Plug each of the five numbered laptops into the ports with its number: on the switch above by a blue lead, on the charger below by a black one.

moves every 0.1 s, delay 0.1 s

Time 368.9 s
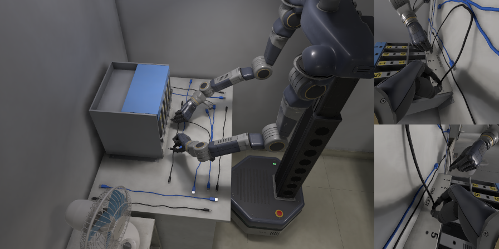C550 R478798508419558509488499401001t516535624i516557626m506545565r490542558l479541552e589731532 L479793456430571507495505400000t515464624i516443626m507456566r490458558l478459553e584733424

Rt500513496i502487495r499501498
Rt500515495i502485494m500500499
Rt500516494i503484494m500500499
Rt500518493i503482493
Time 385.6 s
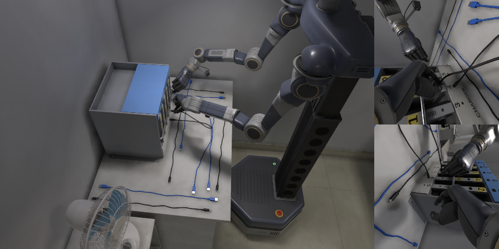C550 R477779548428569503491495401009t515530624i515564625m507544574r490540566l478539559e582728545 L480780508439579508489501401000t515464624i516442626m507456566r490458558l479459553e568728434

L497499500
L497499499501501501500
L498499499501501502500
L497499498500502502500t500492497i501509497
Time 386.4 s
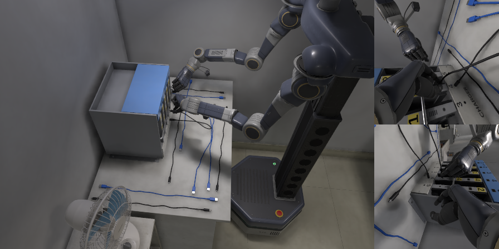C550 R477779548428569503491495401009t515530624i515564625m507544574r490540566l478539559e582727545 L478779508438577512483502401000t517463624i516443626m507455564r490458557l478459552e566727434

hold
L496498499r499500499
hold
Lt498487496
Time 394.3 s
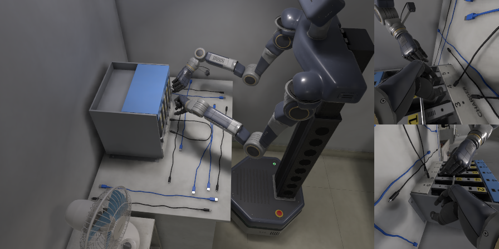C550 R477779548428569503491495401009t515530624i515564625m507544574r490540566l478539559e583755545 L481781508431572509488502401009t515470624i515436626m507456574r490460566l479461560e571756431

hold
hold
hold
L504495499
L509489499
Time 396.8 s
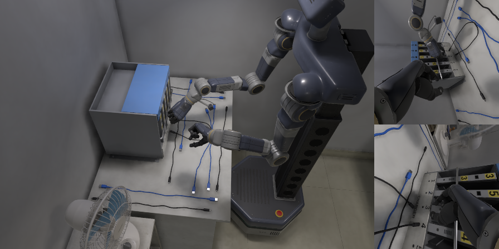C550 R476782493449582526454499411009t515530624i515564625m507544574r490540566l478539559e582756532 L500750433431572498509505401009t515470624i515436626m507456574r490460566l479461560e590760425

Rl501500501
hold
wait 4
R500500501
L501500502
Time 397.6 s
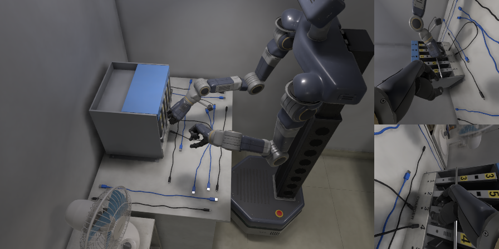C550 R476782493448582526453498412009t515530624i515564625m507544574r490540566l479539559e582756531 L500749433431572498509505401009t515470624i515436626m507456574r490460566l479461560e589760425

hold
Rl499501501
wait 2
R500514501503500505500
R500528501506501511500
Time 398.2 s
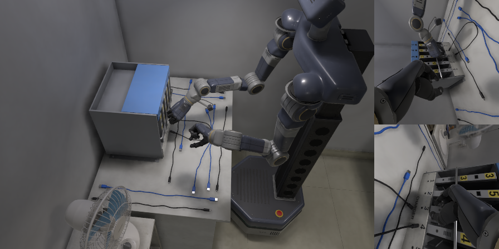C550 R476782493448582526453498412009t515530624i515564625m507544574r490540566l478539560e582756531 L500749433431572498509505401009t515470624i515436626m507456574r490460566l479461560e590760425

R502540501507501511500
R498534501507500512500l501500500 L499500500
R501531501506500511500
R503529500505500510500
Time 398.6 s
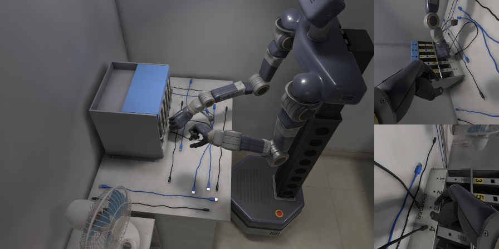C550 R475795494435568533453498412009t515530624i515564625m507544574r490540566l478540560e590758531 L500749433431572498509505401009t515470624i515436626m507456574r490460566l479461560e589760425

R503524499504500507500
R503519499
R501514500500500501500
R500509501
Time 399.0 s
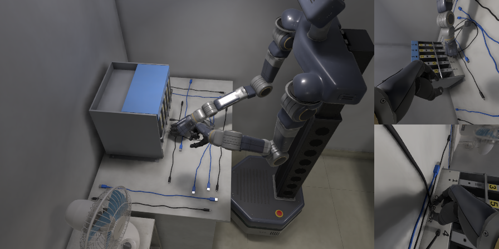C550 R476806493429559537453499412009t515530624i515564625m507544574r490540566l479540560e593759529 L500749433431572498509505401009t515470624i515436626m507456574r490460566l479461560e590760425

R500504501
hold
Rt502500500
R501502501t502504500i500497500
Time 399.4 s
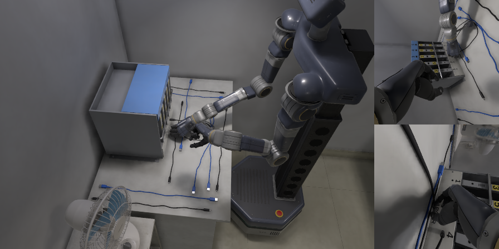C550 R475808493428559537453498412009t514530624i515564625m507544574r490540566l479540560e592759528 L500749433431572498509505401009t515470624i515436626m507456574r490460566l479461560e590760425

Ri500496500
Rt501505500
Rt501505500i500495500
Rt501505500i501495500
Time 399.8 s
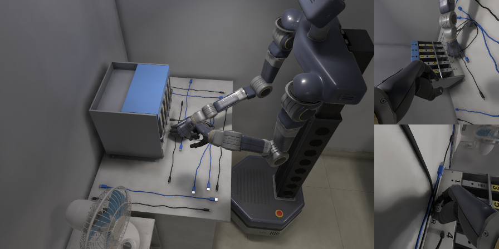C550 R475808493428559537453498412005t514533624i515562626m507544574r490540566l479540560e592759528 L500749433431572498509505401009t515470624i515436626m507456574r490460566l479461560e590760425

Rt501505500i501494500
Rt501505500i501493500
Rt501502499i501495498
Rt501506498i501492497m500499499r500500499l500500498
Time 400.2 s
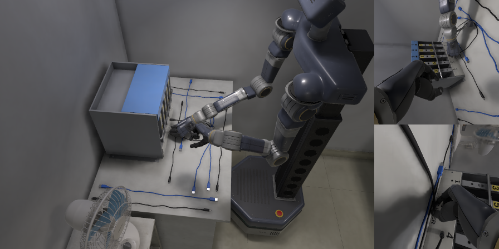C550 R475808493428559536453497412001t514536625i515560627m507544574r490540566l479540560e592759528 L500749433431572498509505401009t515470624i515436626m507456574r490460566l479461560e590760425

Rt502510496i502488495m500500497r500500497
Rt502512496i503486495l500500497
Rm500500497r500500497
R502501502m500500497r500500497l501500498
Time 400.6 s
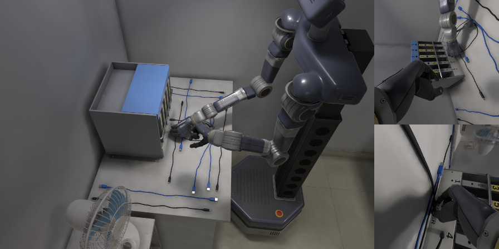C550 R475808493428559536453497412000t515537624i516559626m507544571r491540563l479540558e592759528 L500749433431572498509505401009t515470624i515436626m507456574r490460566l479461560e590760425

R503499502m500500497l501501498
R502495502m500500497r500500497l501501498
R501489501t501509497i501489496m500500497l500500498
R501484501t501506499i500492498m500500497r499500497l500500498
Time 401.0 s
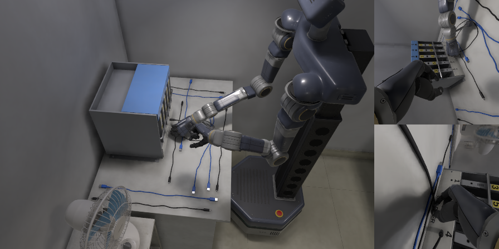C550 R475806494428559537453498412000t515537624i517559626m507544568r491540560l479540555e593759529 L500749433431572498509505401009t515470624i515436626m507456574r490460566l479461560e590760425

R501489500t501505498i500494498r499501499l500500498
R501495500l500501499
R501498500t501506498m500500501r500502501
hold
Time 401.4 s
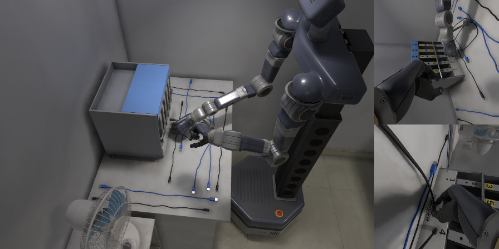C550 R475802493428559537453498412000t515536624i516558626m507544565r490541558l479541553e593759529 L500749433431572498509505401009t515470624i515436626m507456574r490460566l479461560e590760425

hold
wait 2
R500499501
hold
hold
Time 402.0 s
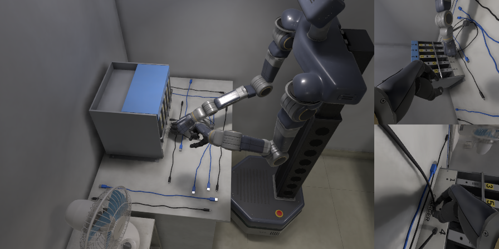C550 R475803494428559537453498412001t515536624i516559626m507544566r490542559l479541553e593759530 L500749433431572498509505401009t515470624i515436626m507456574r490460566l479461560e590760425

R501500501
hold
R506495500500499500500 L497503504
R515486498500498500500 L489510511500502501500
R523476501500496500500 L480518519500505501500
R528467506500492499500 L472525525500507501500
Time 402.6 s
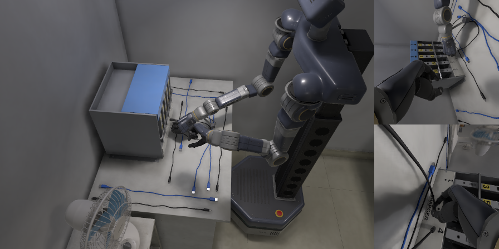C550 R478800493428559536454498411000t515536624i516559626m507544566r490542559l479541553e596760531 L498752435430572498507505400009t515470624i515436626m507456574r490460566l479461560e590760425

R524465514500489498500t501507498l500499501 L469528529500507501500
R513469521499487499500t501508498i501492498 L469528529500507502500
R502476524499486500500t501510497i501491497m500500499r500500499l500500499 L470528528500507502500
R493484524500486500500t501511497i501489497m500501498r500501498 L473525526500505502500
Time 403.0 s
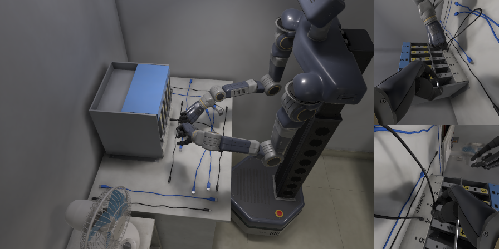C550 R487786498424561524469498405000t515536624i516559626m507544566r490542559l478540554e606761533 L484764447430571506497505400009t515470624i515436626m507456574r490460566l479461560e584760424

R489490521500488500500t502512496i502488496m500500497r500501497l500501498 L479520522500504502500
R491494516500491501500t502510497i502489497m500501498 L485514516
R494496510500495501500t501507498i501493498 L491509510501502501500
R498498504t501505498i501494498m500500501r500500501
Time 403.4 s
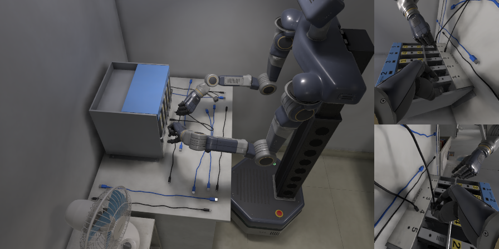C550 R483781507421560510486498401000t515537624i516558626m507545564r490543557l478541552e601760535 L474773457429570510491505401009t515470624i515436626m507456574r490460566l479461560e577758424

Rm500499502r500499502l501500501
Rl501499502
Rm499499502
hold
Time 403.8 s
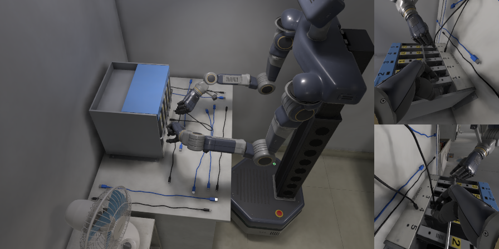C550 R483781508421560509488498401000t515536624i516559626m507544565r490542558l479541553e600760535 L473774458429569512489505401009t515470624i515436626m507456574r490460566l479461560e577758424

hold
hold
R497499500500499501500t500507498i501493498r500500501
R493499501501499502500t500508498i501492498m500501499r499500500
R491499501501499502500r500500499l500501499
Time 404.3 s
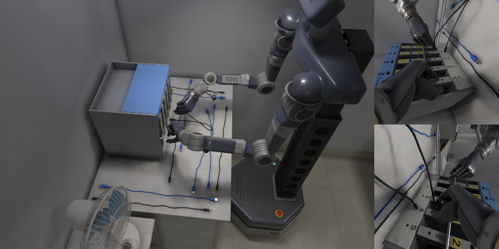C550 R481781508420559508489498401000t515536624i516559626m506544566r490542559l479540554e598760535 L473774458429569511489505401009t515470624i515436626m507456574r490460566l479461560e577758424

R492498500500499502500m500501498
R496499500
hold
hold
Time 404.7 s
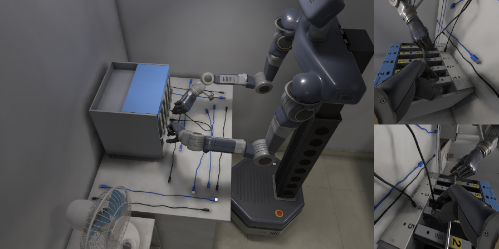C550 R478780508419558508489498401000t515536624i516559626m506545564r490542558l478541552e596759536 L473774458429569511489505401009t515470624i515436626m507456574r490460566l479461560e577758424

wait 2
R501499500500499500500
R501499501500498499500
R499499501
R498499501
